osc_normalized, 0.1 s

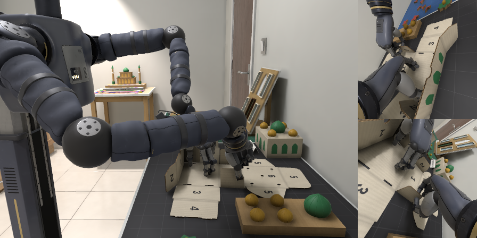R 620 -97 33, 26 1 -97, 3 100 2, 2, tips 17 32 107, 19 56 108, 6 43 74, -10 41 66, -22 39 60. L 500 -7 17, 1 0 -100, -69 73 -1, 71, tips 14 -2 125, 23 -89 125, 6 -88 125, -10 -41 65, -21 -40 58. Base. Camera 532 -797 378, -12 96 -24, 99 11 -2

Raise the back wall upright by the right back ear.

[0.000, 0.000, 0.000, 0.000, 0.000, 0.000, 0.99, 0.000, 0.007, 0.000, -0.003, -0.010, 0.000, 0.000, 0.000, 0.000, 0.000, 0.000, 0.000, 0.000, 0.000, 0.000, 0.000, 0.000, 0.000, 0.000, 0.000, 0.000, -0.49, 0.000, 0.000, 0.000, 0.000, 0.000, 0.000, 0.000, 0.000, 0.000, 0.000, 0.000, 0.000, 0.000, 0.000, 0.000, 0.000, 0.000, 0.000]
